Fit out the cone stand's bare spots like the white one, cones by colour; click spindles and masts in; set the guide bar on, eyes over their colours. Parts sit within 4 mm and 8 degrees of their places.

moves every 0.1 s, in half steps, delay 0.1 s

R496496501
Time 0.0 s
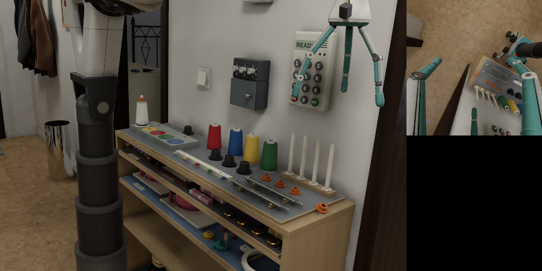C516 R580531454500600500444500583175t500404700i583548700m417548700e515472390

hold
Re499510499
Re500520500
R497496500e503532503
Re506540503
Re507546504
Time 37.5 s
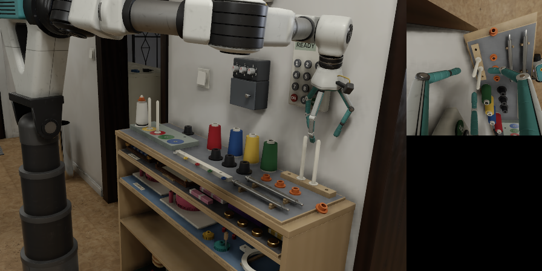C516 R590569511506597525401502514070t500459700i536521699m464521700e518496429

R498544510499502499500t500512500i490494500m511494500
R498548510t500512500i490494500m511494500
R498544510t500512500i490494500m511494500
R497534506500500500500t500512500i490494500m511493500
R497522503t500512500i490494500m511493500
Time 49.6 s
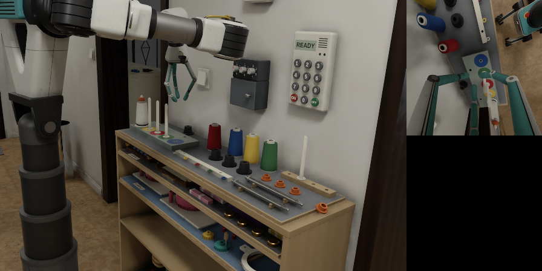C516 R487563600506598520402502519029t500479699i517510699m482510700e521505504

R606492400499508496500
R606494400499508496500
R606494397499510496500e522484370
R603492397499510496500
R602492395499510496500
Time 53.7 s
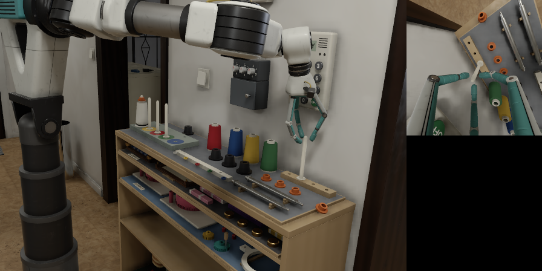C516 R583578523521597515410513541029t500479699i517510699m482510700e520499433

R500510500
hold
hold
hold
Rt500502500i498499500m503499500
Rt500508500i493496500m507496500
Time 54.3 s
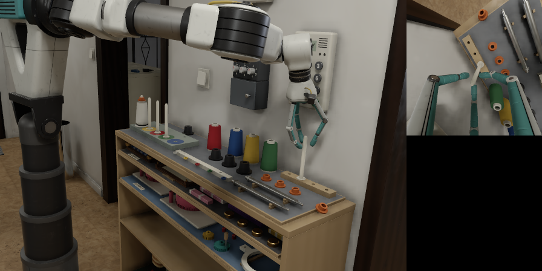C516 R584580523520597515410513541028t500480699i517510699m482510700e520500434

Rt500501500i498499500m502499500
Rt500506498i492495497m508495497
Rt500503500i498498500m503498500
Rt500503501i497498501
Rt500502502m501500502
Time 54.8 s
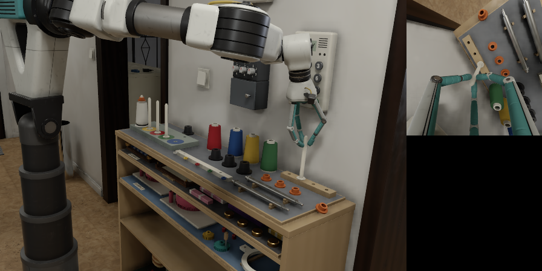C516 R584580523521597515410513541012t500487699i511506699m490506699e520500434

Rt500501500i498499500m502499500
Rt500509497i490494496m511494496
Rt500513495i483490493m517490493
Rt500513495
hold
Rt500511496i487492494m514491494
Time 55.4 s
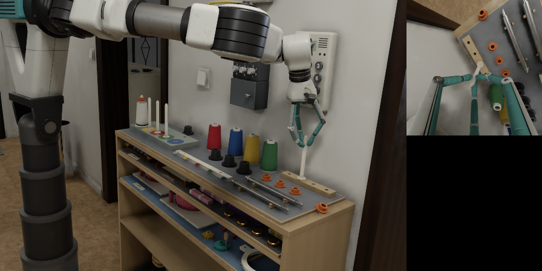C516 R584580523520597515410513541007t500489699i508505699m492505699e520500434

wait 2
R494492500
R493484498
R490470496
R487458493
R480442491
R470428495
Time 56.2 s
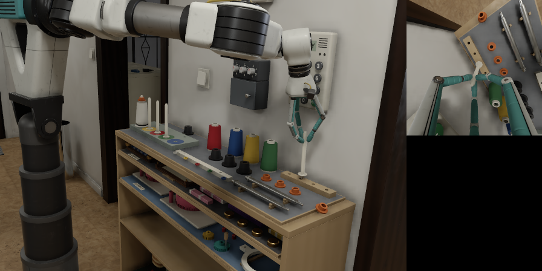C516 R582575522521597515410513541007t500489699i508505699m492505699e519498432

R456414504
R442408515i487491494m514490493
R420418536499500501500e501480499
R403434555
R393460573
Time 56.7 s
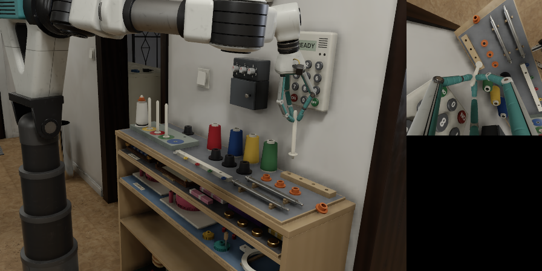C516 R570559526521597515410513541007t500489699i508504699m492505699e519494431

R389480583t500513495i485491493m515489493
R388498592499500501500
R388506595499500504500
R390508596i484490493m516488492
R390506596
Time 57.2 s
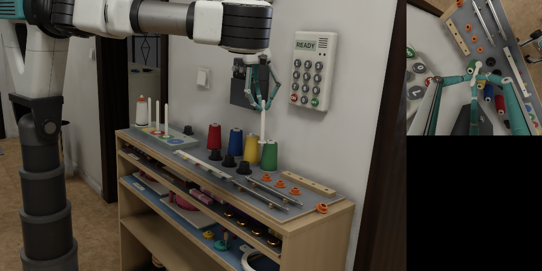C516 R548558544519597514410512541007t500489699i508505699m492505699e524497443

R390502596e521512588
R388496595t500514495
R390490596500500503500
R390488596
R390490596i484489492
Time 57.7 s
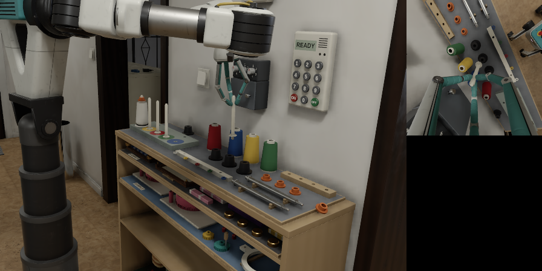C516 R526558564518597514409511541007t500489699i508505699m492504699e528499465

R390494596499500501500
R390500596
R390504596e486508623
R391508595499498501500e479506621
R391512595
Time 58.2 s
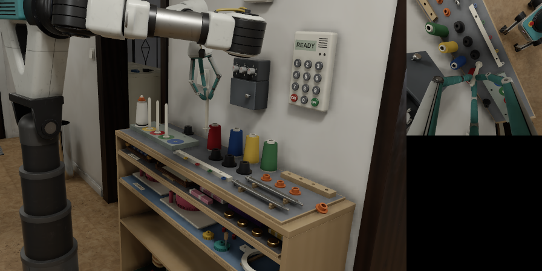C516 R504558583518598513409511541007t500489699i508504698m492504699e526501491

R390516593500500503500
R393520590
R401524585
R414532572
R437540553
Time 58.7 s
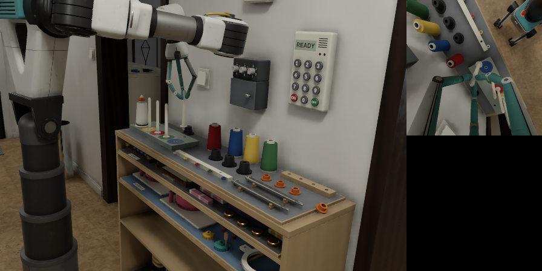C516 R483563601516598512409510541007t500489699i508504698m492504699e517504514

R457546533
R479540515
R489534505
R496522501i485489493m516487492
R497514500
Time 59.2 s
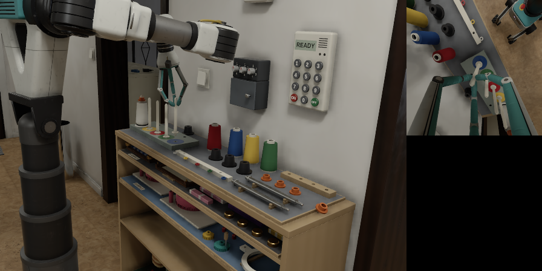C516 R478571606516598512409510541007t500489699i508504698m492504699e514509519

hold
R497502500
R497500500
hold
hold
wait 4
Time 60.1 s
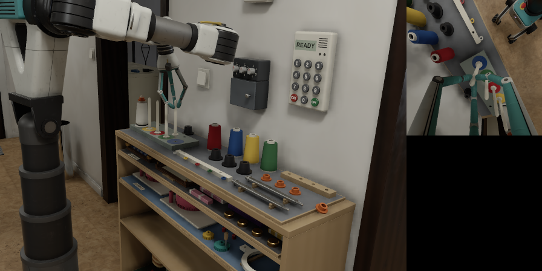C516 R478572606516598513409510541007t500489699i508504699m492504699e514510519

R499498499
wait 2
R497504503
R497510506
R497516506
R497518503
R497518500
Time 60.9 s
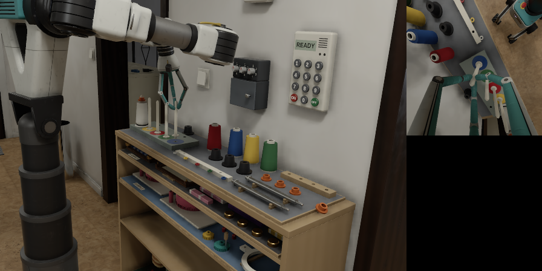C516 R478574606516598512409510541007t500489699i508504699m492504699e513511519

R496518499
R497512500
R497506500
hold
hold
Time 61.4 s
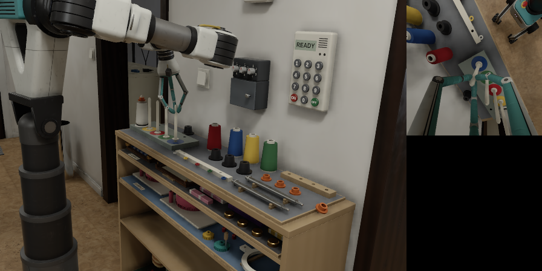C516 R478577606516598513409510541007t500489699i508504699m492504699e513512519

hold
R494506497501500499500t500521492i476484487m525481486
R493512493504500499500t500526489i470480483m531478481
R493518493i469480482m532477480
R496520496t500527489
R497520500i471481483e501504496
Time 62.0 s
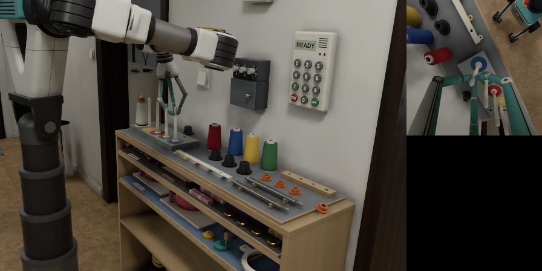C516 R478579606517597515409509541005t500489699i506503698m492504698e513514517

R497526500
R499532499
R499538499t500528488i469483483m534482482
hold
hold
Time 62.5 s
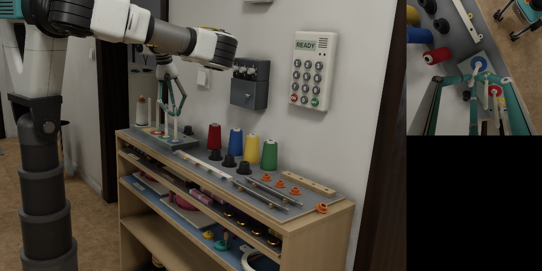C516 R478580606517597516409510541005t500488698i505503696m492503698e513514517

R500518500
R499506499
R499496499
R499490499
R497490497
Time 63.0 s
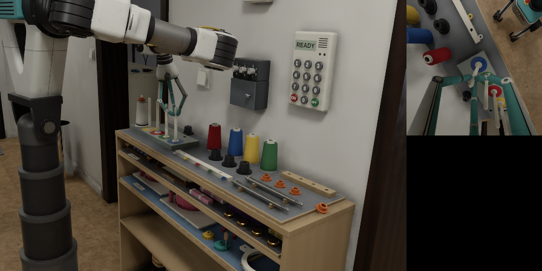C516 R478580606517597515409510541005t500489698i505503697m492504698e513513517

hold
hold
Rt500520492i477486489m526484487
R497494500t500507498i492495497m509494497
Rt500499500i501500500m499500500
R497492500t500499500m499501500
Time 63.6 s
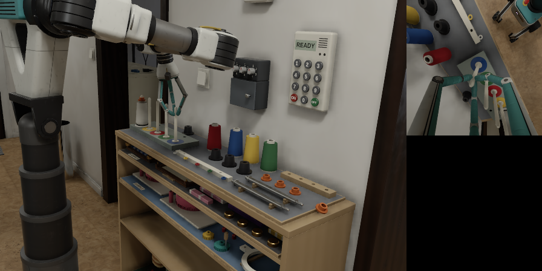C516 R478580606516598514409509541007t500488699i506504698m491505699e514513517

R496486499t500498499i501501499m499501499
R494476500t500498499i501501499m499501499
R489458511t500494500i505503500m494503500
R483444525t500488501i512507502m489506501
R478434555t500484501i517509502m485508501
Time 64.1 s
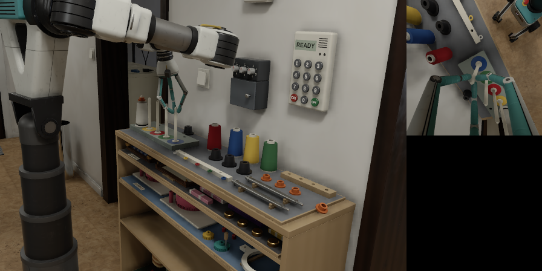C516 R477575606517598515409509541018t500482698i510507697m487508699e513511519

R479432579497500500500t500482501i518510502m484509500
R483444597i514508501m487507500
R494460606
R506490609i504502500
R518520608500498500500
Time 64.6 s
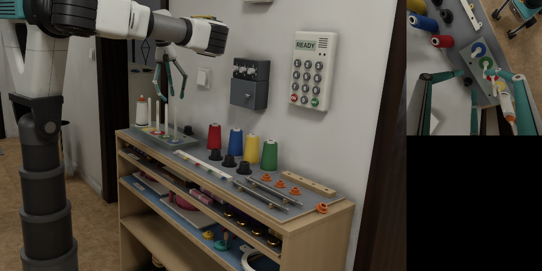C516 R475564623516598513409510541062t500462700i532519700m467519700e504504535

R530552599
R537574592500500500500
R541590583500500500500
R541598574500500500500
R537596564e433528546
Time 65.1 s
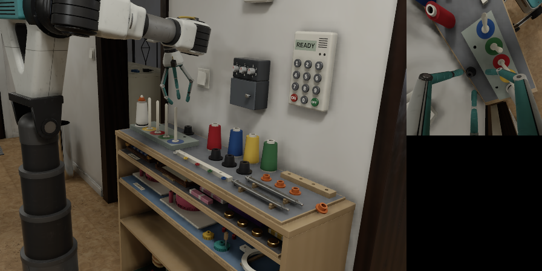C516 R481577643515598511409509540063t500462700i533519700m467519700e490508546

R533588554
R524576539
R514564523501500499500
R507548510
R503532503
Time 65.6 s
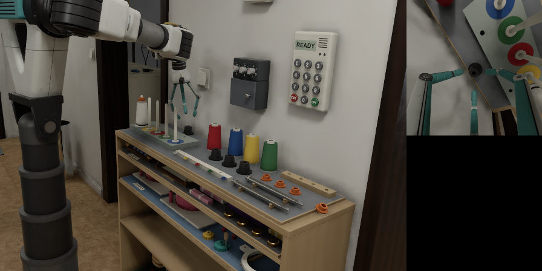C516 R487594652515598511409509540063t500462700i533519700m467519700e479513552

R499516501
hold
hold
hold
hold
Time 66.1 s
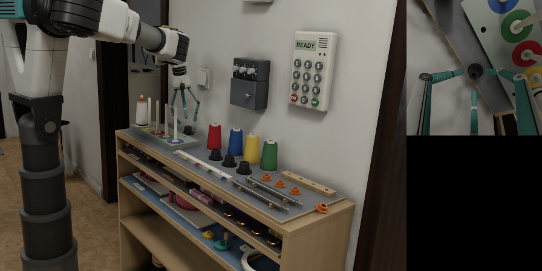C516 R487597653515598511409509540063t500462700i533519700m467519700e478514553

R500504500t500505500i496497500m505498500
R503512500
R504528501t500505500i496497500m505497500
R506542503t500505500i495498500m505497500
R503546503t500505500i495498500m505497500
R500542503t500505500i495498500m505497500
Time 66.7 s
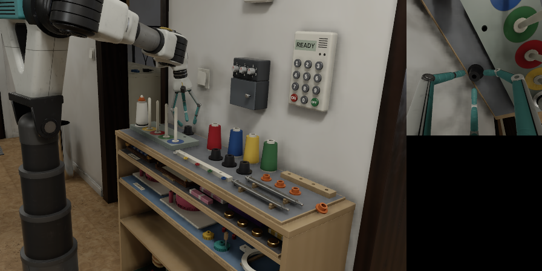C516 R489602653515598511409509540049t500470700i527516700m474515700e474517554

R497532500t500505500i496497500m505497500
R499522499t500505500i496497500m505497500
Rt500505500i496497500m505497500
Rt500505500i495497500m505497500
R497500497t500505500i495498500m501499500
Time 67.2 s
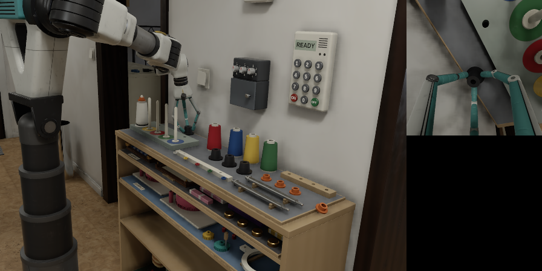C516 R489608654515598511409509540033t500477700i521512700m481511700e471519555

Rt500503499i496498499m504497499
Rt500508497i490494496m511493496
Rt500513496i484490494m519489493
Rt500512496i486491495m517491494
hold
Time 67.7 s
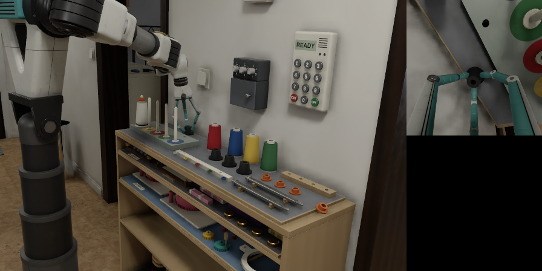C516 R489608654515598511409509540030t500479699i519511699m482510699e471519555

R497492497i486491495
R496484499i485491495m517491494
R492466494
R483444488t500512497m517490494
R471420478500502500500i484491494e555468482
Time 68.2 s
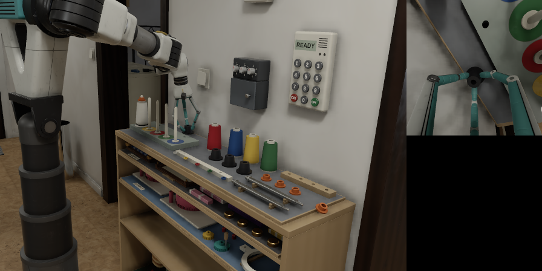C516 R488605654515598511409509540029t500479699i519511699m482511699e475518553

R458400468500506500500i483490494m517489494e563460475
R447386457500508500500m518489493e564458474
R443378447500510500500e563456470
R449378436500510500500e563454467
R462380420499512501500e564458460
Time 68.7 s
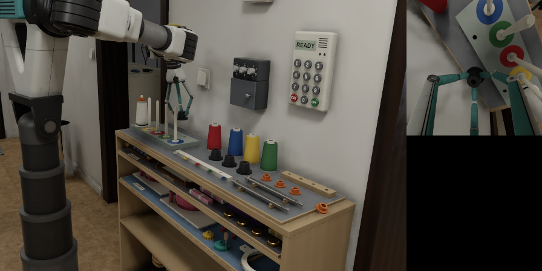C516 R480585646516598512411509544029t500479699i519511699m483511699e489509547

R480390405499512501500e570464449
R499404390497512500500
R512418380497512500500
R516432376497510500500
R512446380499510501500
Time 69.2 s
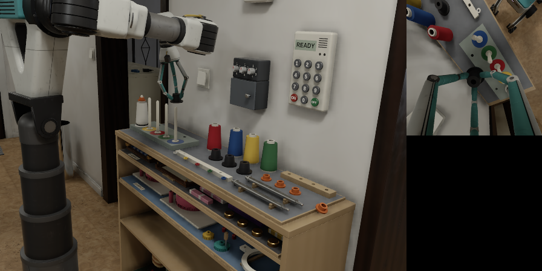C516 R478564626517598510415510551029t500479699i519510699m483511699e505504533

R500464391e558472427
R493488412499506501500e543468444
R488510439
R489526463t500513496i482491494m517489494
R492528483
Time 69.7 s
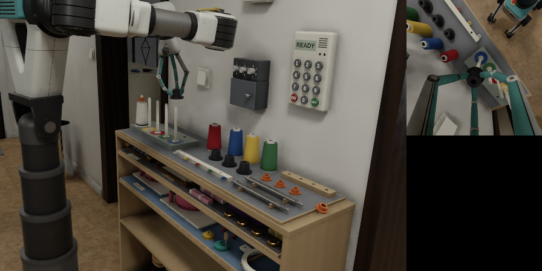C516 R479560606517598510417509555029t500479699i519510699m483511699e514500522

R496522493497500500500
hold
hold
hold
hold
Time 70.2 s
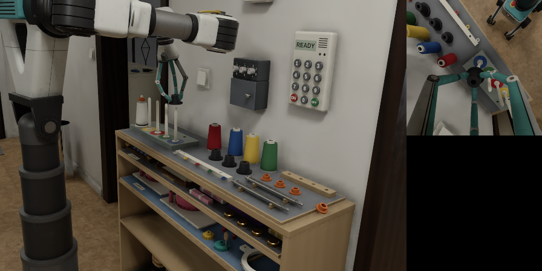C516 R478564605517598508417510555029t500479699i519511699m482510699e514502521

R499504501500500503500
R499510504500500506500
R501518504498500507500
R500524503
R499528501
R497534500
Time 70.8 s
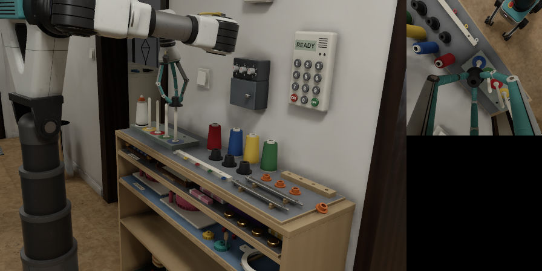C516 R479567606514599508417507555029t500479699i519511699m482510699e514504521

R496554499
R497578500501500499500
R497598500
R497608500
R497602500e492548491
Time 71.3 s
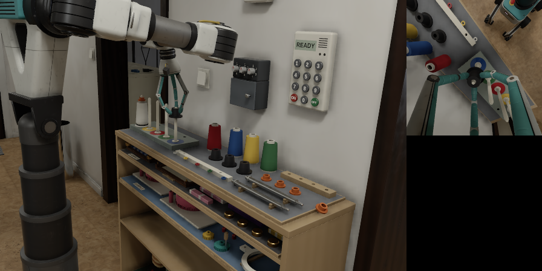C516 R479581606514599508417507555029t500479699i519511699m482510699e512513520

R496592499
R497574500
R496560499
R497542500
R497526500
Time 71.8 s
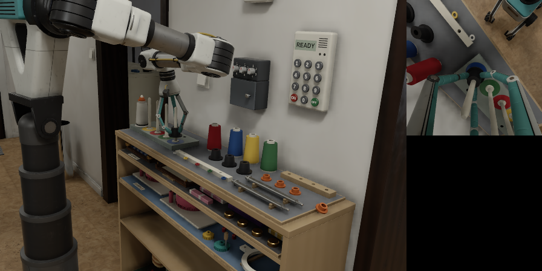C516 R478599606514599508417507555029t500479699i519511699m482510699e511520519

R497512500
hold
R497500500
hold
hold
Rt500506498i491495497m509494497
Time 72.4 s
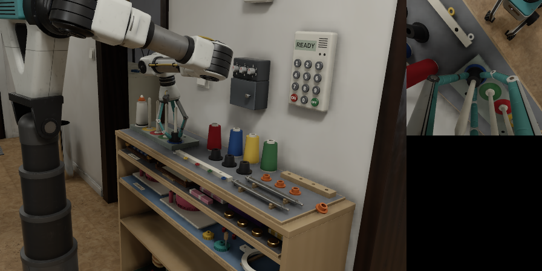C516 R479601606514599508417507555032t500478699i520512700m481511700e510521519

R497500500t500501500i500500501m500500501
Rt500499500i501501500m499501500
R497496500t500499500i501501500m499501500
R496488499t500498499i501501499m499501499
R499476496t500497500i502501500m498501500
R507458487500504500500t500491501i507504500m492504500
R522444476501510501500t500486501i512506500m488507500
R544440460501522504500m489506500
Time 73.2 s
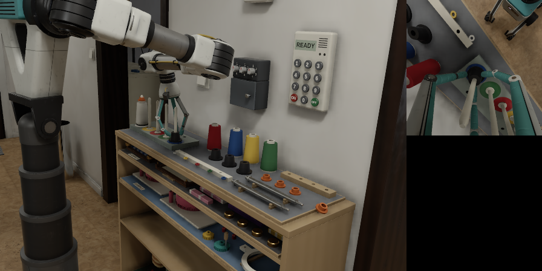C516 R480596604514599508418507557050t500468700i527516700m473516700e512519517

R564444443503532506500i506503500
R577456425503540506500e545478412
R583472413503544506500e545482395
R581494405503546509500
R576510403503546509500
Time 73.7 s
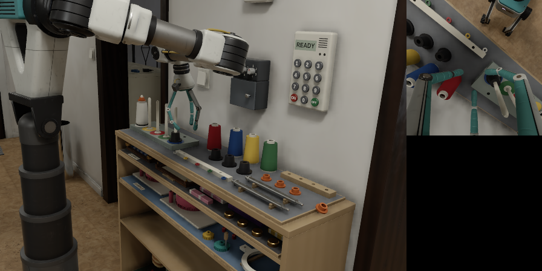C516 R495589590512599507435502576063t500462699i533519699m467519700e521515499

R580516413503544509500
R584512426503542506500
R586506447501536504500
R578506463501528504500
R558516477500518503500
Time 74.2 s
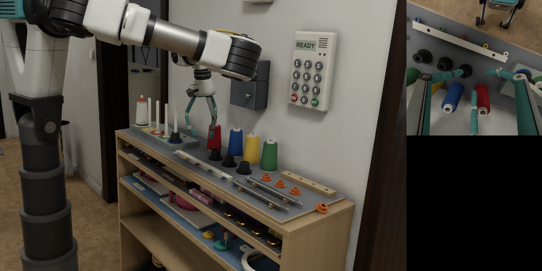C516 R512591575509599506459498591063t500462699i533519699m467519700e525515481

R537524486
R517528495
R506524497
hold
R497506500
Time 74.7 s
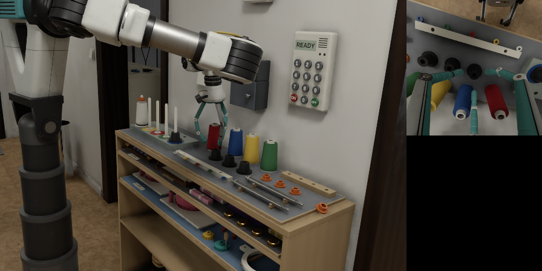C516 R517596574508600506463497593063t500462699i533519699m467519700e524517479

hold
hold
hold
R499504501t500503500i498499500m503499500
R500512503t500505500i496498500m504498500
R501528504t500505500i496498500m504498500
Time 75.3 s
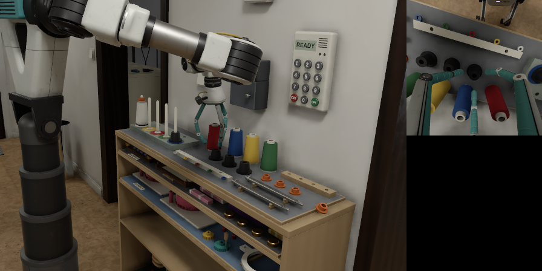C516 R517598574508599506463497593058t500465699i531518699m469518700e524517479

R503542506501500499500t500505500i496498500m504497500e496512504
R501546504t500505500i496498500m504497500
R500544500t500505500i496497500m504497500
R499532499t500505500i496497500m505498500
R499522499t500505500i496497500m505498500
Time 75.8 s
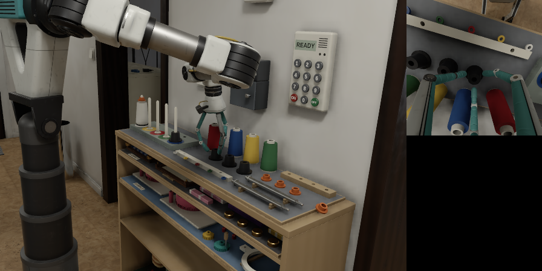C516 R518606575508599507463497593043t500473699i525514699m475514700e523520480

Rt500505500i496498500m505498500
R497504500t500505500i495498500m504497500
Rt500505500i496498500m504497500
Rt500505500i496498500m504497500
Rt500501499i498499499m502499499
